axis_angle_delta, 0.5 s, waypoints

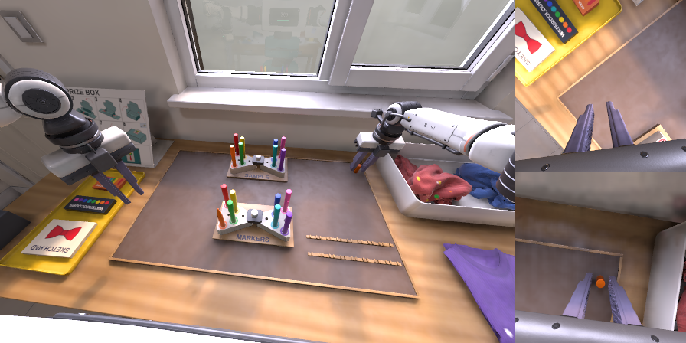R 667 -350 37, 17 0 -99, -1 -100 0, 32. L 379 360 159, 0 0 -100, 87 -50 0, 25. Base. Camera 149 8 528, 68 6 -73, 9 -100 0

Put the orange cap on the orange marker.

right position: 0.0 0.0 0.0; rotation: -0.22 -0.19 0.96 0.1; gripper: 0.7
left position: 0.0 0.0 0.1; rotation: -0.04 0.02 -1.00 0.6
base: 0.0 0.0 0.0
